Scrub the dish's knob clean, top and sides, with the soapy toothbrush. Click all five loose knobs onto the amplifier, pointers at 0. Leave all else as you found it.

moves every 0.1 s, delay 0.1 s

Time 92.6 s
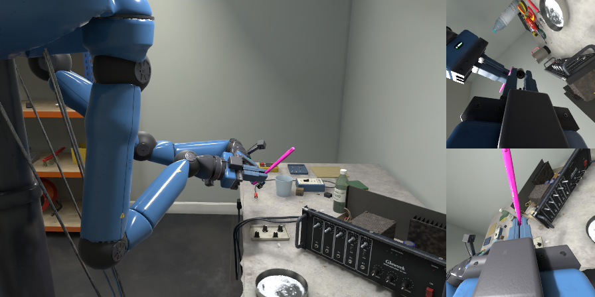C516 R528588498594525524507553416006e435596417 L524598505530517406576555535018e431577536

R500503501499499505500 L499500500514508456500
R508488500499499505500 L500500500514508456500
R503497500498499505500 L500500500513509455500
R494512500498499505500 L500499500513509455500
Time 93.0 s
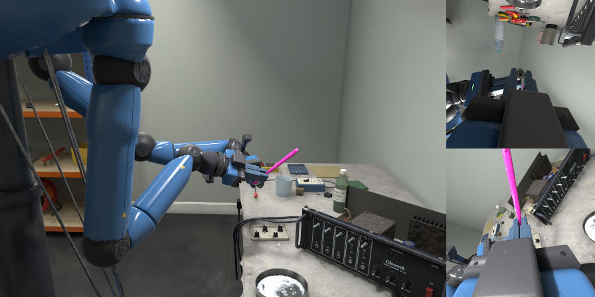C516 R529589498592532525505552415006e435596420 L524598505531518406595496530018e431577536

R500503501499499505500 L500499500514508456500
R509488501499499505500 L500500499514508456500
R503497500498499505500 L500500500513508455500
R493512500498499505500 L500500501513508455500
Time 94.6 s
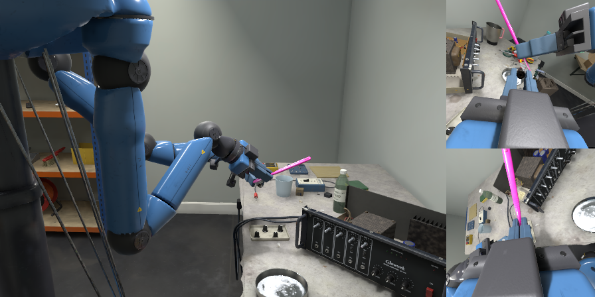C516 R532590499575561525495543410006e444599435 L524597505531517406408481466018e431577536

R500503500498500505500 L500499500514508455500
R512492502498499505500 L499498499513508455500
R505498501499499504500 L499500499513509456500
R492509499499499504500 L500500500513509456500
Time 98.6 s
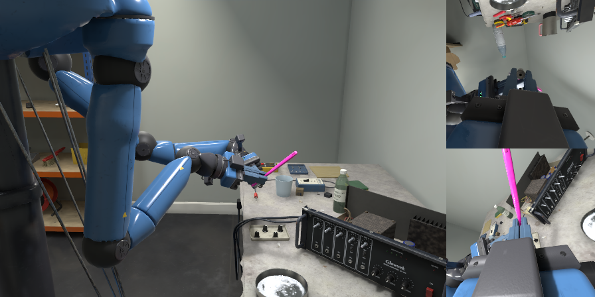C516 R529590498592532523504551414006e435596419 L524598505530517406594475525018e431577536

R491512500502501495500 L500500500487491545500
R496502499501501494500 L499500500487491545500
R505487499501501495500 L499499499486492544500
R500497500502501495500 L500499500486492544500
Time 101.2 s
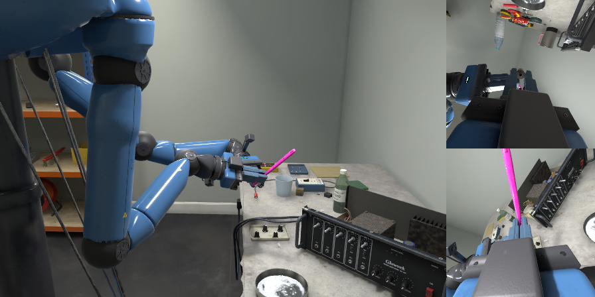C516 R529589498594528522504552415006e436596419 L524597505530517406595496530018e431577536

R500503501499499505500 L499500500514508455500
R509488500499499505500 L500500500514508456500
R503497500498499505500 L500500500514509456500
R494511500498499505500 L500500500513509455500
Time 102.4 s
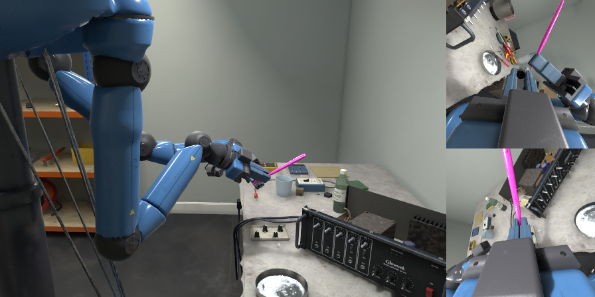C516 R530590499584549523498545411006e440598429 L524598506530517406454416470018e431577536

R500503501498499504500 L500499500513509455500
R512492501499499505500 L499499500514508455500
R504498500499499505500 L499500499513508456500
R492509500498500505500 L500500499513509456500
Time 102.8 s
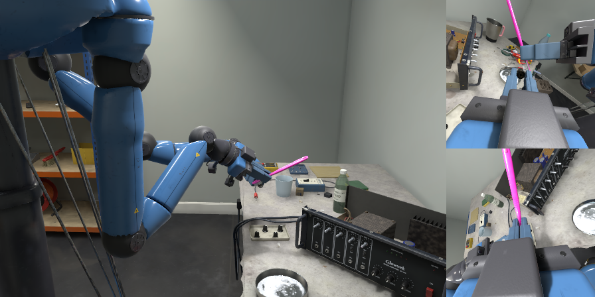C516 R532590499579557523495543410006e442599433 L524598506530518406408480467018e431577536

R500503501498499505500 L500499500514509455500
R513492502499499505500 L499498500513508455500
R505498501499500505500 L499499499513508456500
R492509499498500504500 L499500500513509456500
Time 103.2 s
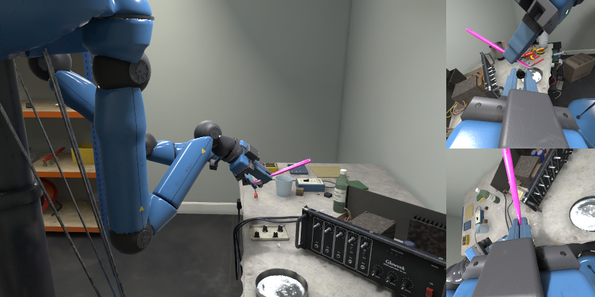C516 R531591499574563522494540409006e446599437 L524597506530518406411541479018e431577536

R498504500498499505500 L499500500513509455500
R512493502499499505500 L500498499512508458500
R514488502 L499499499508505474500
R507489500 L500500500
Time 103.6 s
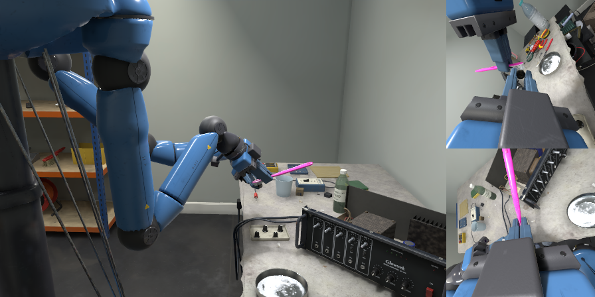C516 R532591500569570521491537407006e449599441 L524597506530518406463593506018e431576536

R502493499500500500500 L500501500500500499500
hold
hold
hold
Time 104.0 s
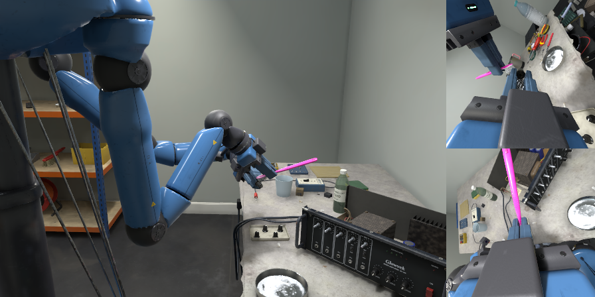C516 R534588500568570521491537407006e452599443 L524598506530517406470595508018e431577536

R495503499504498500500 L500500500496497514500
R491507497508496501500 L500500500492495527500
R494506496511494501500 L499499499491494531500
R499502496514492502500 L499499499490494532500
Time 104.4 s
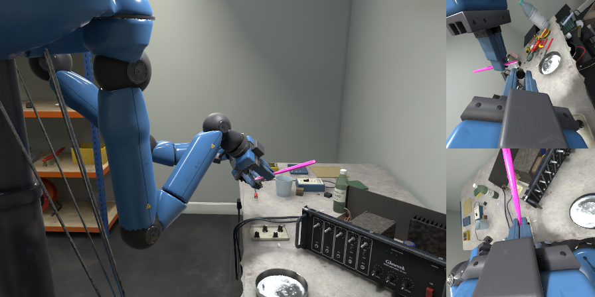C516 R533590499567569527494542409006e448599439 L524598506530518406451587501018e431577536

R501501497516491502500 L500500500490494532500
R501502498516491502500 L501500501490494532500
R502503498515492502500 L500500500491494532500
R502502498515492502500 L500500500490495532500
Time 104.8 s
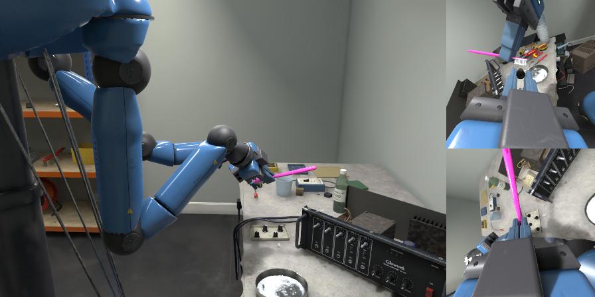C516 R532591498559562551503561421006e440599434 L524598505530517406417553483018e431577536

R501503499516492503500 L499499500490495532500
R501503499516492503500 L500499500491494532500
R502503500516491502500 L500500500491494532500
R502503500516491502500 L500500500490494532500
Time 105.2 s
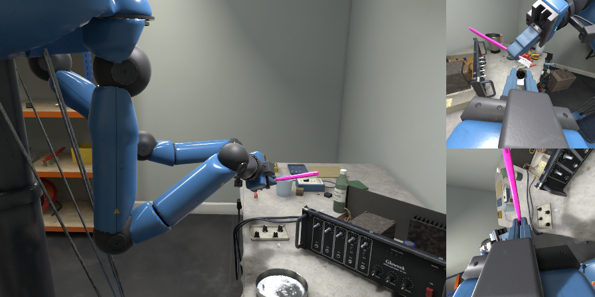C516 R533593497549550571508578439006e436598434 L524598506530518406405504471018e431577536

R502504501516492503500 L500500500490494532500
R502504501516492503500 L500500500490494532500
R502503502515492502500 L500500500490494532500
R501503502515492503500 L499500500490494532500
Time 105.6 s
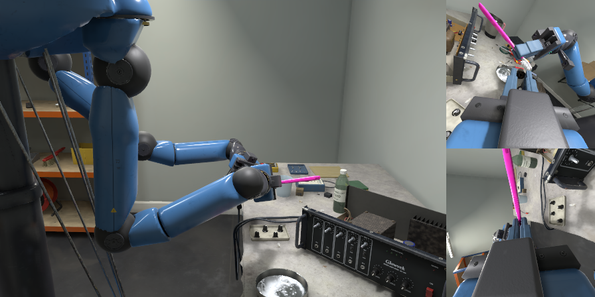C516 R534594497537533587511591461006e437598437 L524598506530517406418455466018e431576536

R501504502516492503500 L499499500491494532500
R501504503516492503500 L500499500491494532500
R501503504516492503500 L500500500490494532500
R502503503515492503500 L500500500490494532500
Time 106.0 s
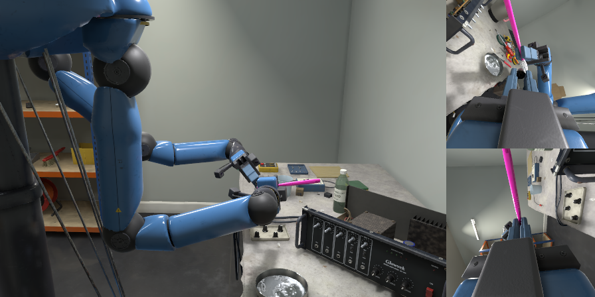C516 R535596498527515595511598482006e441599437 L524598506530518406448421468018e431577536

R501503504515492503500 L500499500490494532500
R500503504515492503500 L500499500490494532500
R500502504513493502500 L500500500490495532500
R501501503510495502500 L500500500490495532500
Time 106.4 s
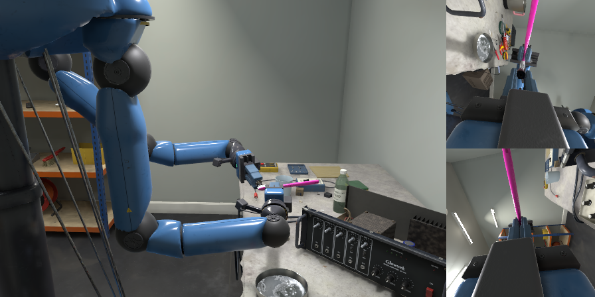C516 R536597500514492599506600507006e448599438 L524597506530517406495402480018e431577536

R501500503505497501500 L500499500491494531500
R499499503 L499500499492494528500
R492499502 L499500499497498509500
R489500502 L499499500503503487500
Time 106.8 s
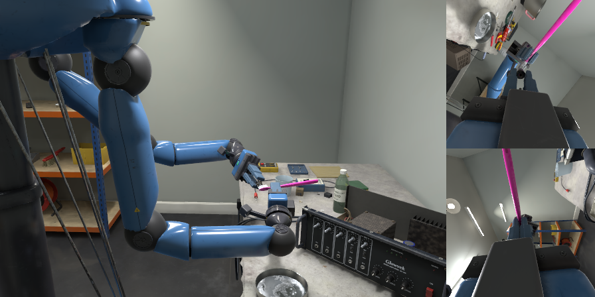C516 R536598501508481598503598519006e452599438 L524598506530518406546411498018e431577536

R503499503 L500499500507504478500
R515499505 L500500499507504477500
R502500502 L500501499507505477500
R486501498 L501501499507505476500
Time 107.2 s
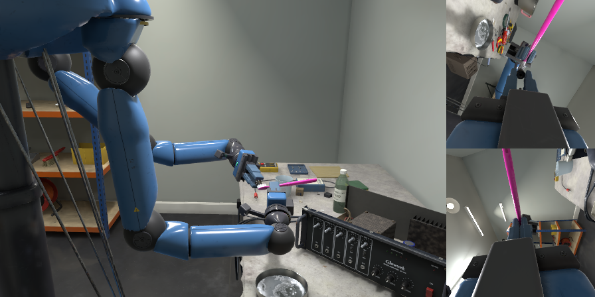C516 R536598502508481598503598519006e453599438 L524597506530517406522403489018e431577536

R496499500 L500499499507504476500
R513497503 L498498498507504476500
R503499501 L499500499507504477500
R487502498 L501501499507504477500
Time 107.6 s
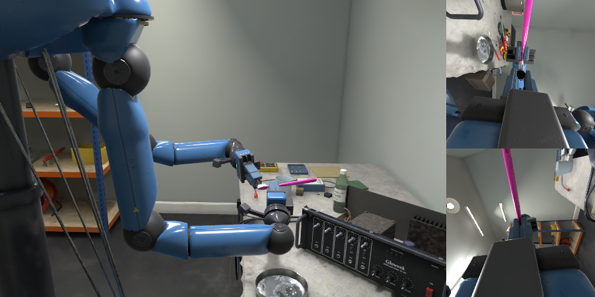C516 R536597502508481598503598519006e453599438 L524597506530517406486404478018e431577536

R497501500 L501500499507505477500
R513497503 L499499499507505477500
R503499501 L499500499507504477500
R487501498 L500501499507504477500
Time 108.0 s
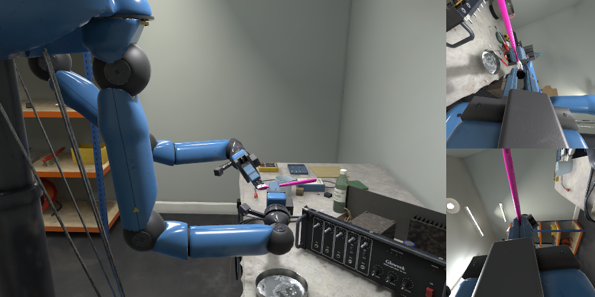C516 R536597502508481598503598519006e453599438 L524597506530517406452418470018e432576536

R497500500 L500500499507504477500
R513498504 L499499499507504477500
R503499501 L500500500507504477500
R487501498 L501501499507504477500
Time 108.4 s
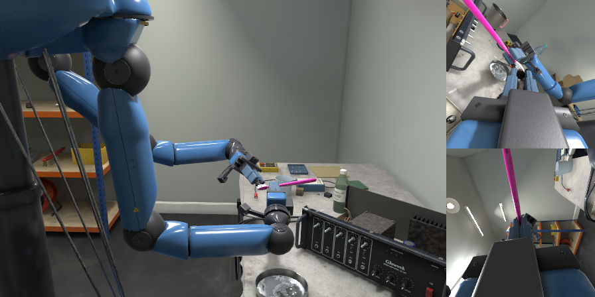C516 R536598503508481598503598519006e453599438 L524597506530517406425443466018e431577536

R497500500 L500500499507504477500
R513497504 L499499499508504477500
R503499501 L500500499508504477500
R487501498 L501501499507505477500
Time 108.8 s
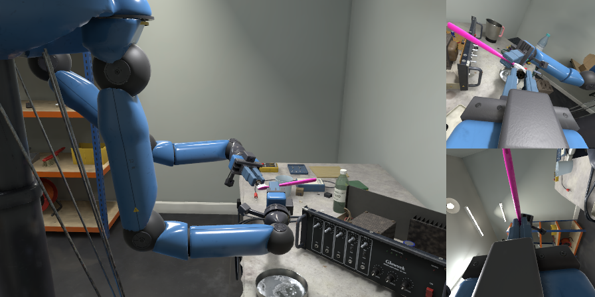C516 R535598502508481598503598519006e453599438 L524597506530517406410473466018e431577536

R497500500 L500500499507505477500
R513498504 L499499499507504477500
R503499501 L500500499507504477500
R487501498 L501501499507504477500
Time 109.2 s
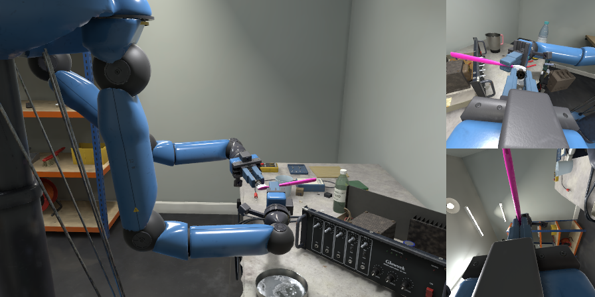C516 R536598503508481598503598519006e453599438 L524597506530518406405514472018e431577536

R497500500 L500500499507504477500
R513498504 L499499499507504477500
R503499502 L500500500507504477500
R487501498 L501501500507505477500
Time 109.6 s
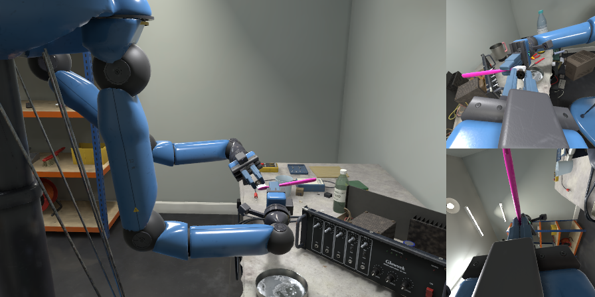C516 R536598503508481598503598519006e453599438 L524597506530518406415549482018e431577536

R497500500 L500500499507504477500
R513497503 L499498499507504477500
R502499501 L499500499507504477500
R486501498 L501500499507504477500
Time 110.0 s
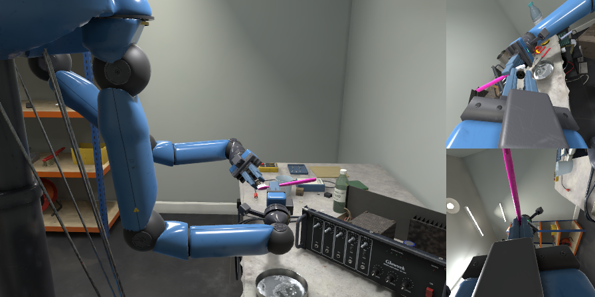C516 R536597503508481598503598519006e453599438 L524597506530518406437577494018e431577536

R495500500 L500500499507504477500
R513498503 L500499499506504479500
L500500499504503487500
R502500500
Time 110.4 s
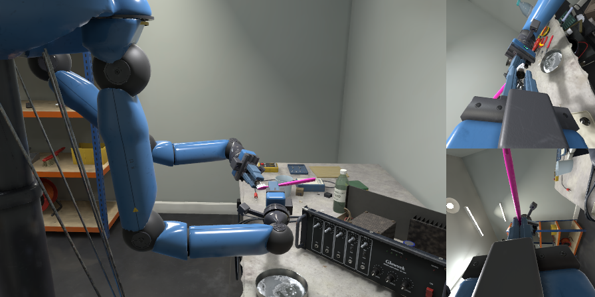C516 R536597503508481598503598519006e453599438 L524597506530518406467594507018e431577536

R502501495
R508501491
R507500493
hold
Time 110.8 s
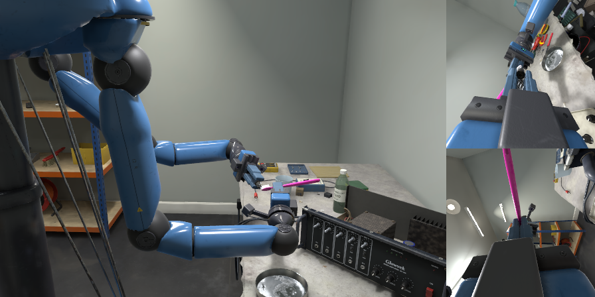C516 R538598501508481598503598519006e455599438 L524598505530518406470595509018e431577536

hold
R500500500
R499500500500501500500
R495499500498504500500
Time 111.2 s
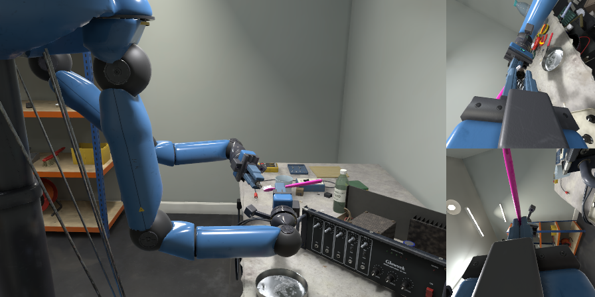C516 R539598500508481598503598519006e455599438 L524598505530518406470595509018e431577536

R491499500495507500500
R491498498491509498500
R493497497487509497500
R496496496485509497500
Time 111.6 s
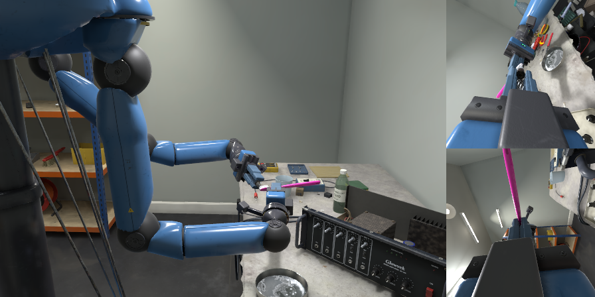C516 R537598500517489598506599511006e447599438 L524598505530518406470595509018e431577536

R498496495485509497500
R499496496485508497500
R499495497484508497500
R498496498484508497500
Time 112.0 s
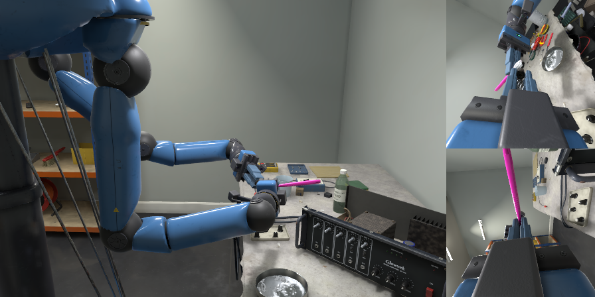C516 R535596498529507595510599489006e438599437 L524598505530518406470595509018e431577536

R497496498484508497500
R497495498484508498500
R498495499484508498500
R498496500484509497500
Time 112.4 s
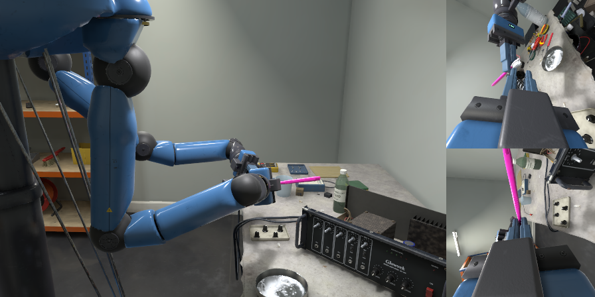C516 R534594497543531585511591461006e433598436 L524598505530518406470595509018e431577536

R498496500484509497500
R498496500484508497500
R498496500484508497500
R498497501484508498500
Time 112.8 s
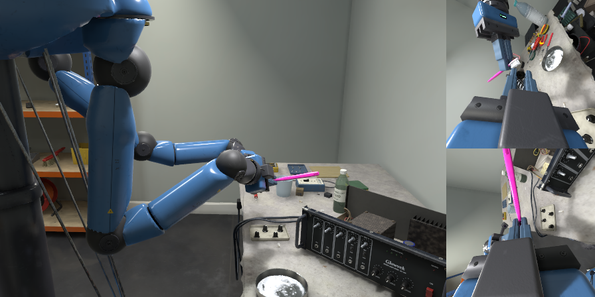C516 R534593497553546571509580441006e433598433 L524598505530518406470595509018e431577536

R498497501484509498500
R498497502483509497500
R499498502483508497500
R499498502484509498500
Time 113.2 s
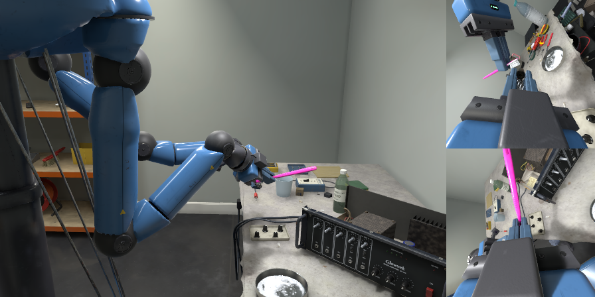C516 R533591498563558551503563423006e438598432 L524598505530518406470595509018e431577536

R499498502485509498500
R499498502487507498500
R499499501490506498500
R500502501494503499500
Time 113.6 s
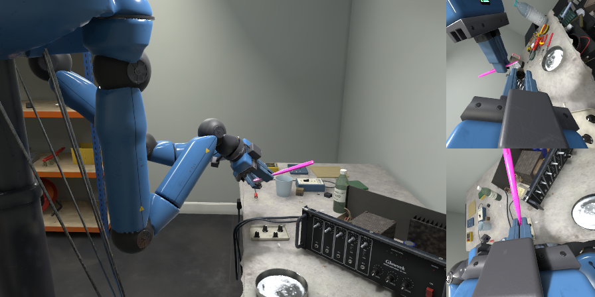C516 R532590499571565525494541409006e446599437 L524598505530518406470595509018e431577536

R500505501498501500500 L500499500499499503500
R496507499500501498500 L500499500494496519500
R494505498501501496500 L499500500489493536500
R503497500502500495500 L499499499486492542500
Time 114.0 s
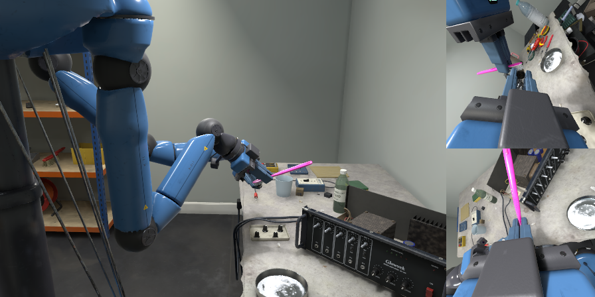C516 R531592499574565519491537408006e446599437 L524598506530518406458591504018e431577536

R511491502502500495500 L500498499486492544500
R501498501502501494500 L499500500486493545500
R489508498501501494500 L499500500486493544500
R497501499501501494500 L499499499486492544500
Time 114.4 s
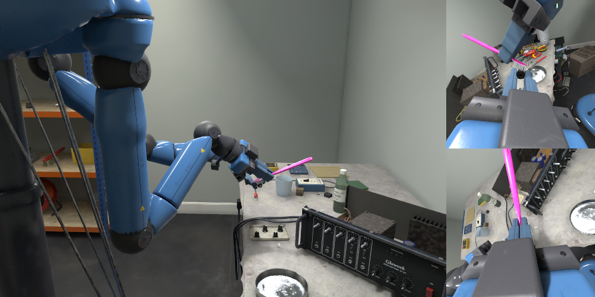C516 R532591499578559520493540409006e444599435 L524598506530518406412544480018e431577536

R509490501502501495500 L499498499487492545500
R502497500502501495500 L498500499487492545500
R490509498502501494500 L499500500486492544500
R497502499502501494500 L499499499486492544500
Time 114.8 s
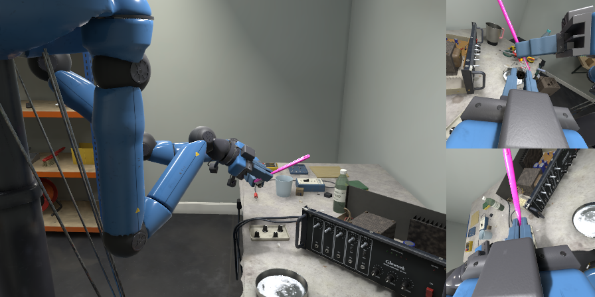C516 R531590499583553520495543410006e441599431 L524598506530518406410474466018e431577536

R508490500502501494500 L499498499486492544500
R502497500501501495500 L499499499486492544500
R491510500501501495500 L499500500485493545500
R497502500502501494500 L499499500485493545500
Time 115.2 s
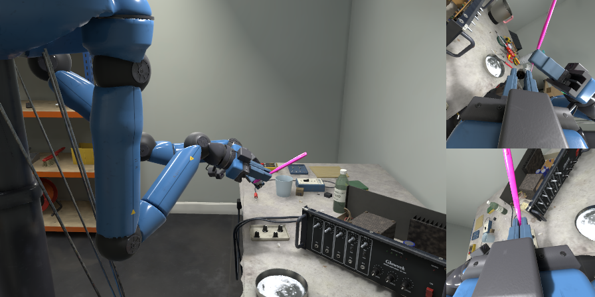C516 R531589499587546520497545411006e439598427 L524598505531518407445423467018e431577536

R508490500502501494500 L499498499486492544500
R502497500502501495500 L499499499487492544500
R492510499502501494500 L499500499486493545500
R497502499501501494500 L499499499486492545500
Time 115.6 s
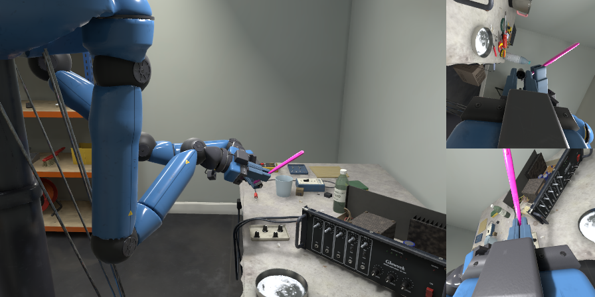C516 R530590499590538520500548412006e438597424 L524598506530518406518402487018e431577536

R507489500501501495500 L499499499486492544500
R501497500502501495500 L499500500486492544500
R492511500502501494500 L499500500486492545500
R497502500502501494500 L499499500487492545500
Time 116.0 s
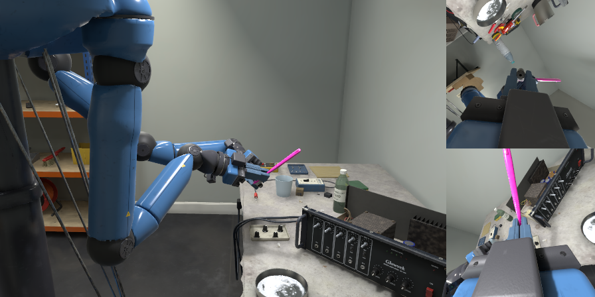C516 R529589498593530520502550413006e437597421 L524598505530517406576436513018e431577536

R506488499502501495500 L499499499486492544500
R501497499501501495500 L500500499486492544500
R493511500501502494500 L499501500486492545500
R498503500502502494500 L499500500487492545500
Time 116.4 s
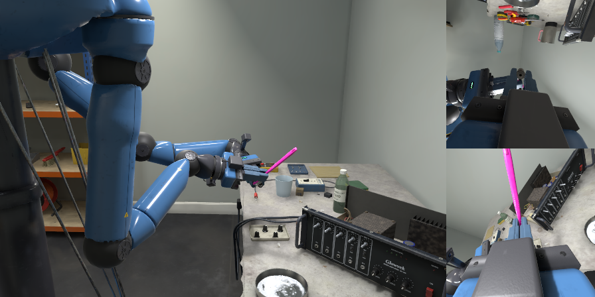C516 R529588498595523519505552414006e436596418 L524597506531517406595493530018e431577536

R506488499502501495500 L499500499487492545500
R501496500502501495500 L499500499486492545500
R494511501502501494500 L499500499486493545500
R498504500501501494500 L499500499486493544500
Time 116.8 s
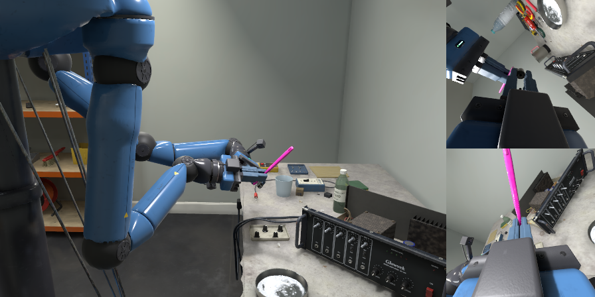C516 R528589498597514518508553416006e436596417 L524598506531518407566567535018e431577536

R504488498501501495500 L499499499487493541500
R503484497 L498500500492495526500
R498488497
R497494498 L500500500
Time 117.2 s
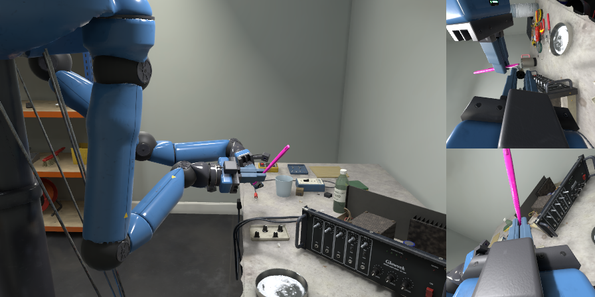C516 R528587497598507517510554417006e436596416 L524597505530517406517596523018e431577536

hold
hold
L500500500
R499501500
R499507501
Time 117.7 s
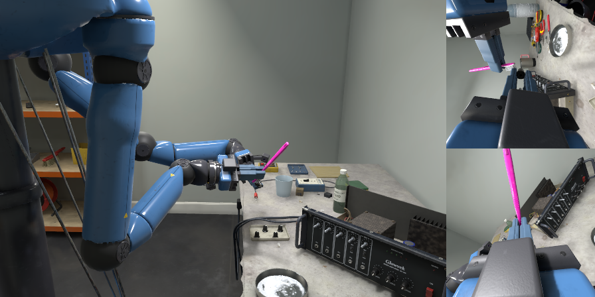C516 R527586497598507517510554417006e436596415 L524598505530518406516596523018e431577536

R499514502 L500500500501501497500
R499515502499500502500 L500500500506504481500
R499510502499499505500 L500499500511507464500
R505496501499499506500 L500499500513508457500
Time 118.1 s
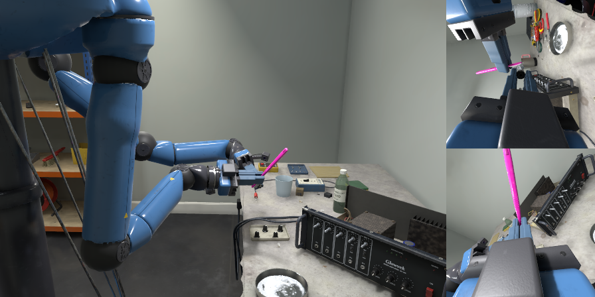C516 R527590497598507517510554416006e436596415 L524598505530518406522594525018e431577536

R509486500499499505500 L499500500513508456500
R502497500498499505500 L498500500513508456500
R495512501498499504500 L499500499513509456500
R501503501499499504500 L500499499513509455500
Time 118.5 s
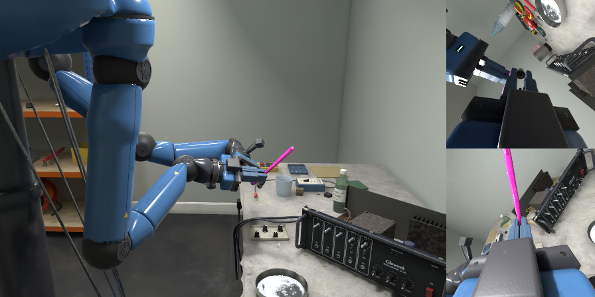C516 R528589498597517518506553415006e436596417 L524598506531517406580548535018e431577536

R509488501499499505500 L500499500513508455500
R503496501498499506500 L499500500514508456500
R495511500498500505500 L499500500514509456500
R501502501499499504500 L499500500514509455500
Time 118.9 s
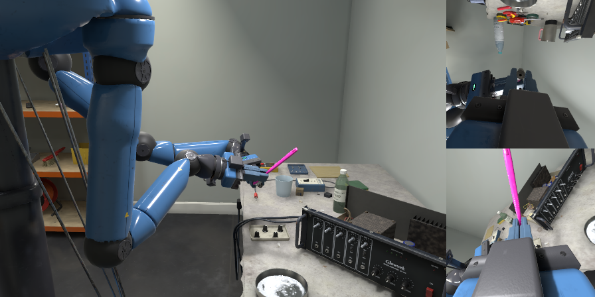C516 R529589498595525519504551414006e436596419 L524597506531517406594479527018e431577536

R509489501499499505500 L499500499513508455500
R503497500499499505500 L499500499513508456500
R494511500498499505500 L499500500513509456500
R501503501498499505500 L500500500514509455500
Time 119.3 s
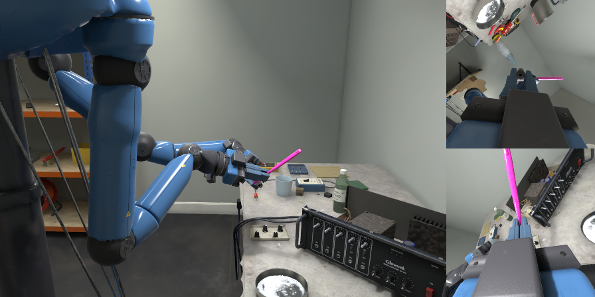C516 R530590498592532520501549413006e437597422 L524598505530517406560420505018e431577536

R511490501499499505500 L500499500514508455500
R504497501499500505500 L499499499513508456500
R493510500498500505500 L499500499513509456500
R500503501498499505500 L499499500513509455500
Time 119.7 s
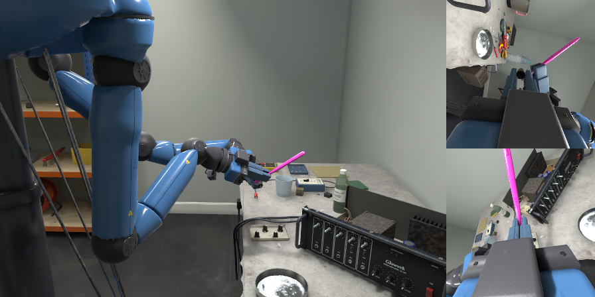C516 R530590499589540520499547412006e438598425 L524598506530517406496402480018e431577536

R511491501499499505500 L500499500513508455500
R505497501499499504500 L499500499513509455500
R494510500498499504500 L499500500514509455500
R500504500498499505500 L500498500514508456500
